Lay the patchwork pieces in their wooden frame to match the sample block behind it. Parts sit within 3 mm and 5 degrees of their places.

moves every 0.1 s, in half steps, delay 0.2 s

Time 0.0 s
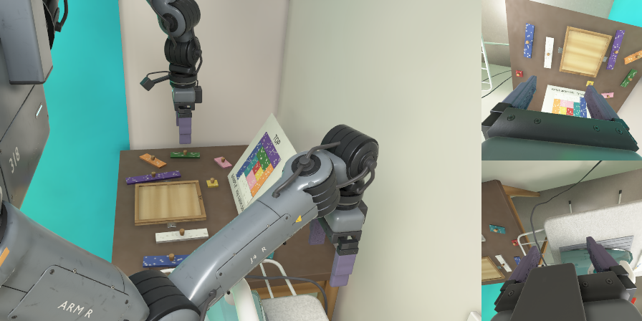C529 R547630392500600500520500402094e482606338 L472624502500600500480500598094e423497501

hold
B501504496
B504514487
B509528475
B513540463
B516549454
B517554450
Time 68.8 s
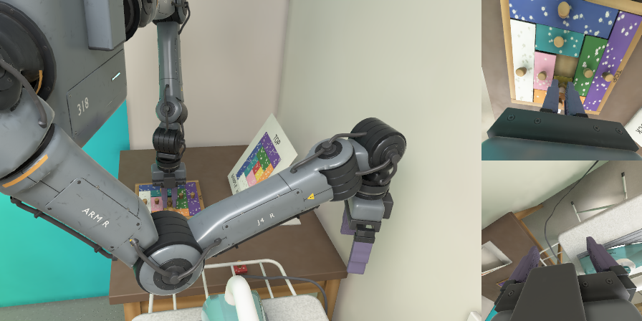C529 R560630401500600500490500400094e481607369 L459691515500600500598500520023e456555556

L501466497
L516456482
L543462453
L563476429
L570488421500498500500
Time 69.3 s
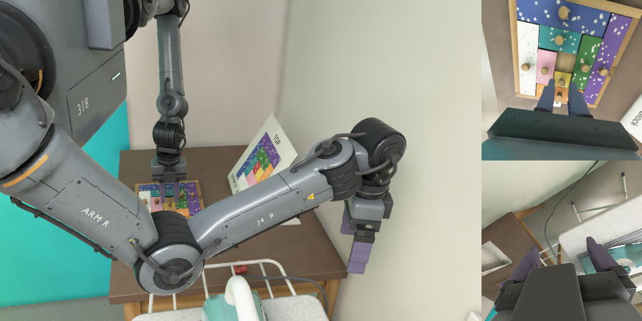C529 R560630401500600500490500400094e481607369 L461685513500600500598500520027e455551556

L573496418
L574500415
L573500418
L573500418
L573500418
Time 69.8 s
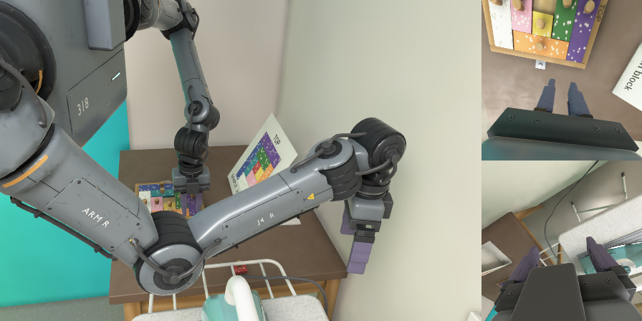C529 R560630401500600500490500400094e481607369 L480681492500600500598500521027e463565552

L572500416500498500500e567564438
L569502419
L568502422
L559506430
L549510443
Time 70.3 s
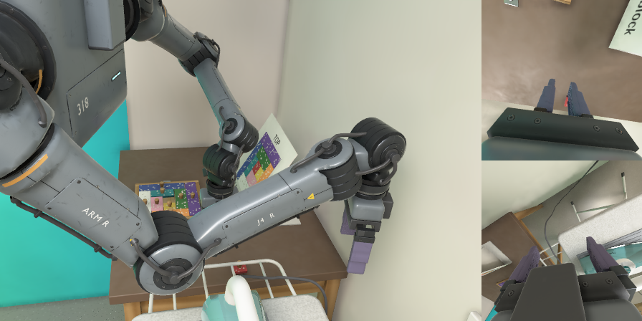C529 R560630401500600500490500400094e481607369 L500682470500600500598500522027e480584536

L535516461
L520520476
L509516490
L503508497
hold
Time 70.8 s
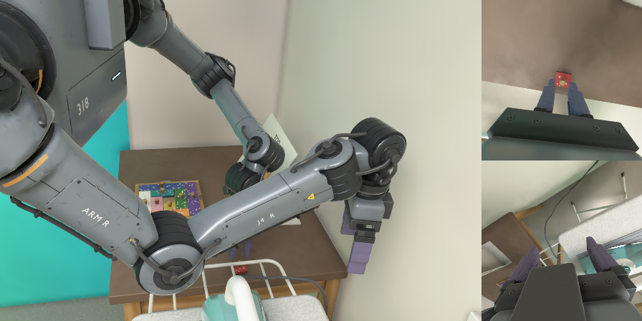C529 R560630401500600500490500400094e481607369 L512685456500600500598500522027e489592522

hold
L501516502
L501530502500498500500
L498530501
L500522500
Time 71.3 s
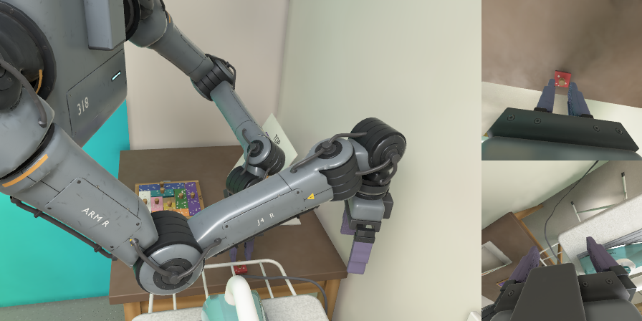C529 R560630401500600500490500400094e481607369 L512687455500600500598500522027e489593522

L500512500
hold
hold
L501500502500500500473
hold
L500502500
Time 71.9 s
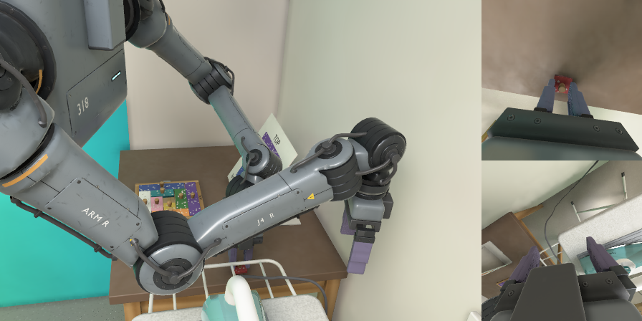C529 R560630401500600500490500400094e481607369 L512692455500600500597500523027e488595521

hold
hold
hold
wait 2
L500480500
L497458503
